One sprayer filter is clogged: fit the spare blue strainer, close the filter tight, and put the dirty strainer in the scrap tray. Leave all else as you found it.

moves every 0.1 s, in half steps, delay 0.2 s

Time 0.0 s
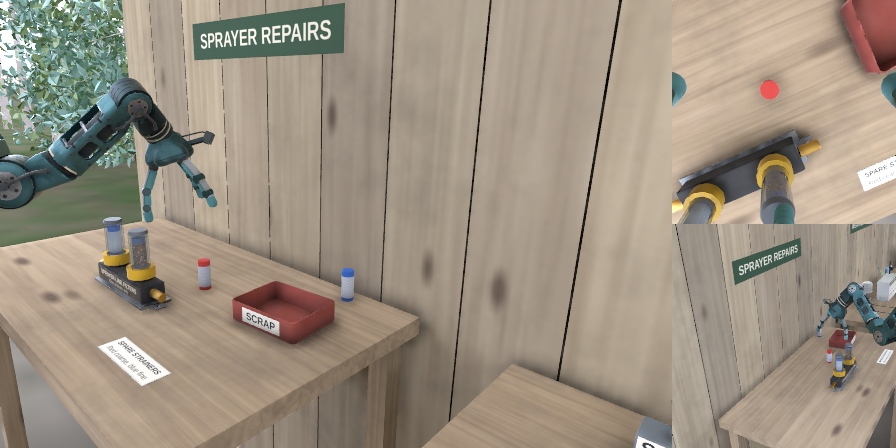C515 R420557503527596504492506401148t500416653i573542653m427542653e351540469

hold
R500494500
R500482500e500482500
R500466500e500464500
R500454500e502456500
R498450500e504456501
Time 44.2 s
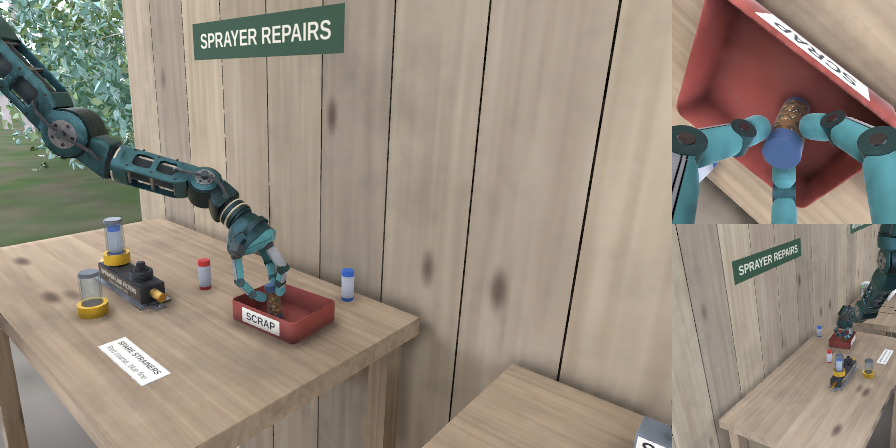C515 R470592471534594498422530555028t500479652i520511653m480511652e375518482

R509416507500496498500t500490500m492505500
R518406513498492498500i506503500
R527404518498492498500
R534406523498490498500
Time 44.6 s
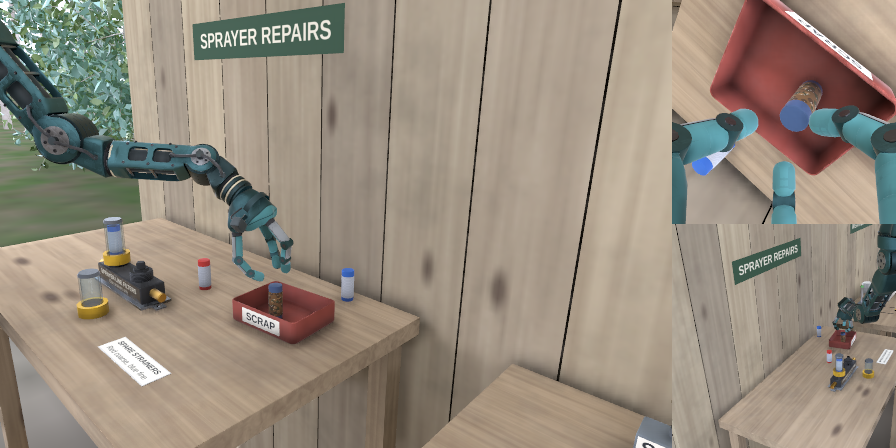C515 R472576472535593498421531553048t500467652i528516652m472516652e372521482

R538408525497488496500
R538408527497488496500
R538408527497488496500
R540410526497486494500
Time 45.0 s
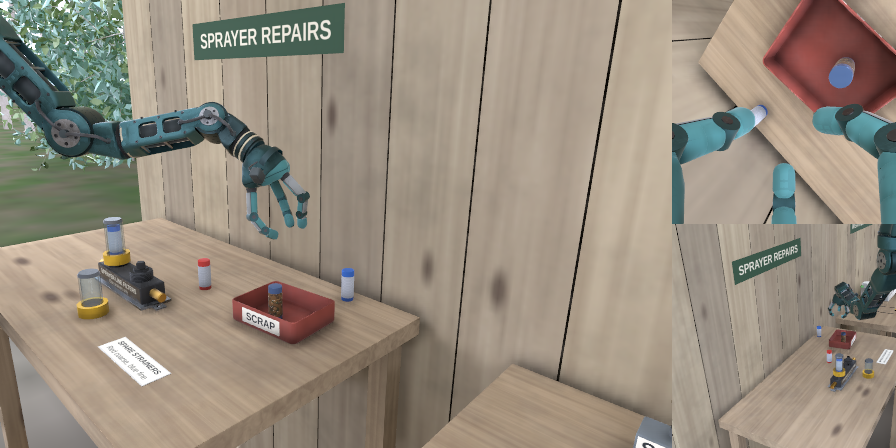C515 R480555478538593500418534546050t500467652i529517652m471517652e378516484

R541410528497486494500
R543412530497488496500
R545414530497488496500
R545414530497488494500
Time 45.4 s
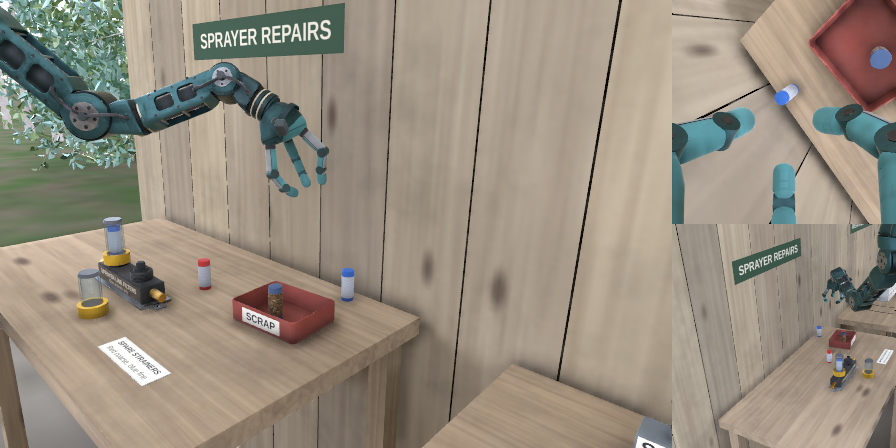C515 R489535484541591501415538537050t500467652i529517652m471517652e387507486

R545414532497488494500
R547416531497488494500
R549418533499490496500
R549428533499492496500
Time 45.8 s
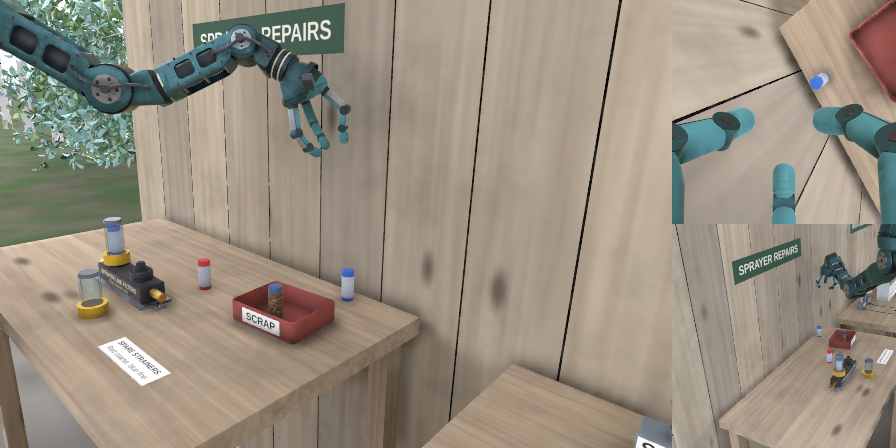C515 R499517491544590503413541528050t500467652i529517652m471517652e396494488

R541458528497494496500
R529490520498496498500
R514502512
hold
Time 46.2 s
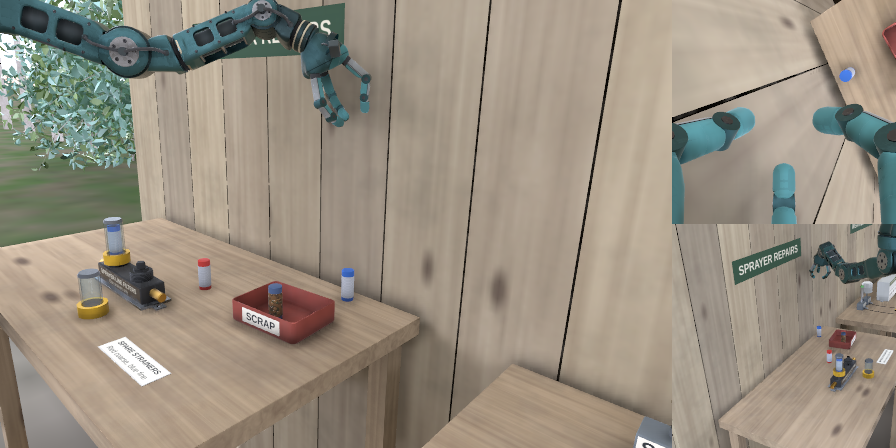C515 R508507497545589504413543523050t500467652i529517652m471517652e403479491

R500500500
hold
hold
hold
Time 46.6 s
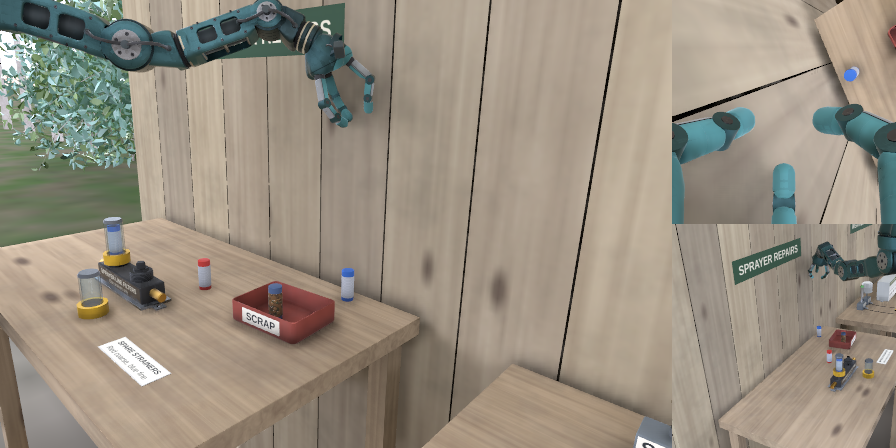C515 R509507498545589504413543523050t500467652i529517652m471517652e403478491

R500504500
R498512500e500514498
R498520500e500524500
R500528500e500532500
R500532500e500536500
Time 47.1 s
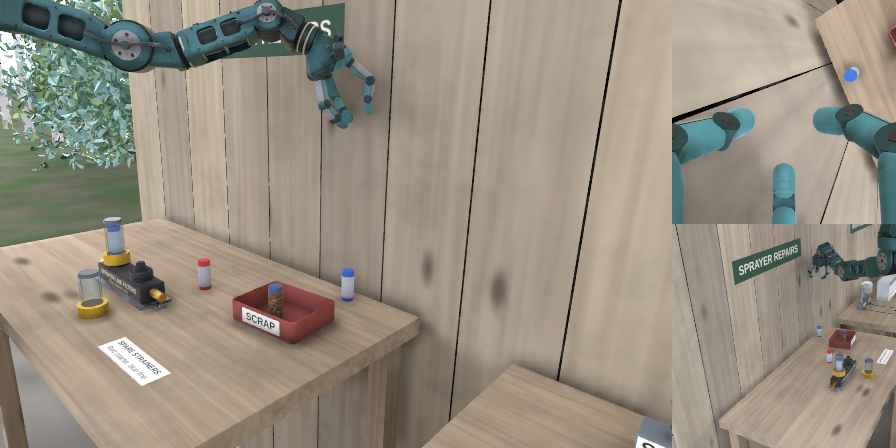C515 R508509498545589504413543523050t500467652i529517652m471517652e403481491

R500542500e500542500
R500548500e500544500
R500556500e498548498
R500550500e498546500
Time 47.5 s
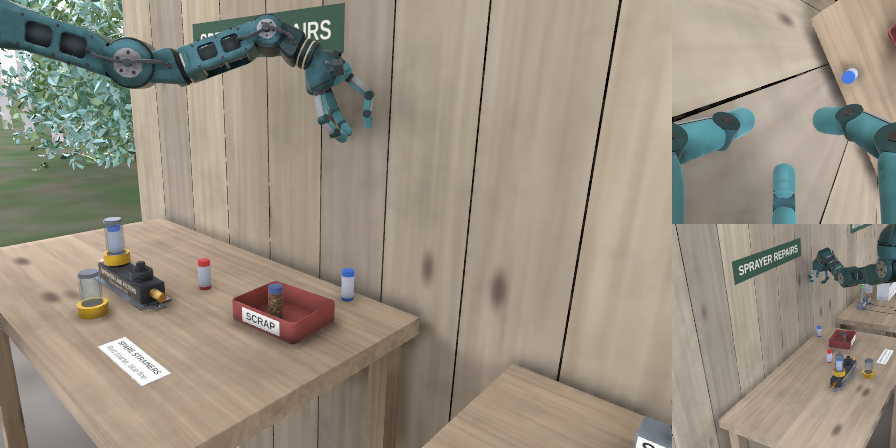C515 R509518497545589504413543523050t500467652i529517652m471517652e403490491

R500544500e500544500
R500542500e500544500
R500544500e500544500
R500544500e500544500
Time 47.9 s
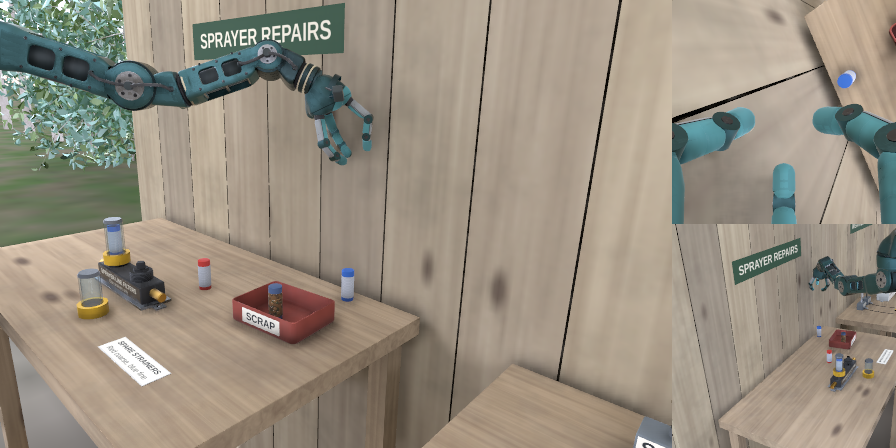C515 R509528497545589504413543523050t500467652i529517652m471517652e403499491

R500542502e500544500
R500542502e500546500
R498544500e500546500
R498544500e500546498
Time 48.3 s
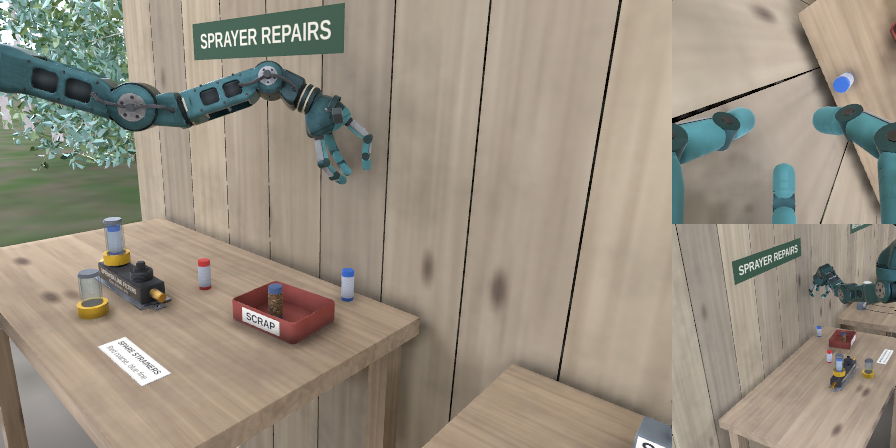C515 R509538498545589504413543523050t500467652i529517652m471517652e403509491

R500544500e500544498
R500546500e500544500
R500542500e500542500
R500540500e500542500
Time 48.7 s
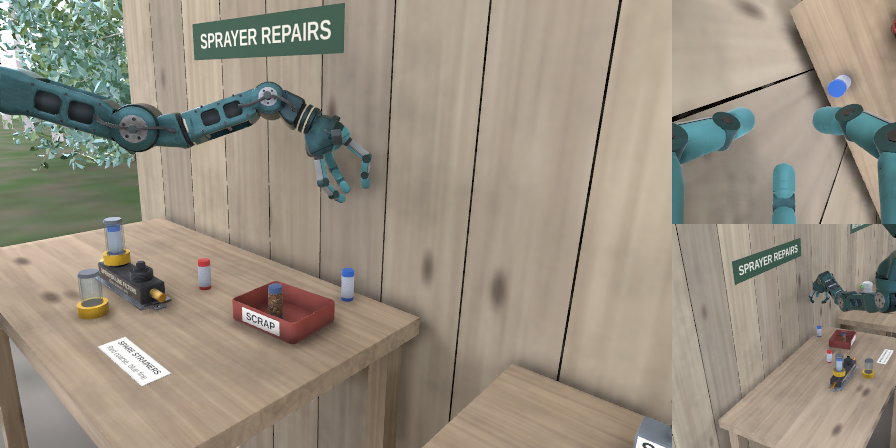C515 R509548498545589504413543523050t500467652i529517652m471517652e403519491

R500540500e500544500
R500542500e500544500
R500546500e500546500
R500546500e500546500
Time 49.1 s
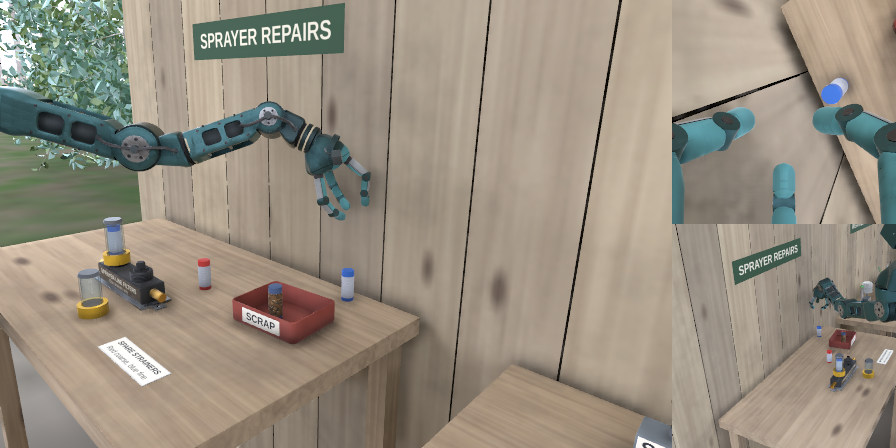C515 R509558498545589504413543523050t500467652i529517652m471517652e403529491

R500546500e500546500
R500542500e500544500
R500544500e500546500
R500544500e500546500
